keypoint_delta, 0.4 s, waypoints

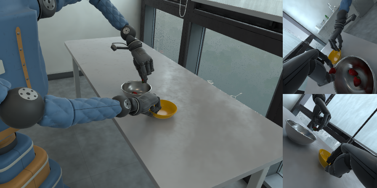R 67 504 779, 36 86 37, 59 -52 63, 0, tips 17 37 123, 24 52 125, 6 51 125, -13 42 56. L 35 435 951, 25 97 -7, -47 18 86, 8, tips 17 -30 123, 25 -65 125, 6 -44 69, -13 -41 61. Camera 538, 2 48 88, 100 -5 0

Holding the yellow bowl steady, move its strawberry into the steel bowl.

R500500500t501511497i500494498m500495497r500500500 L496500502506498495497501508t500497500i500503499m500500500r500500500
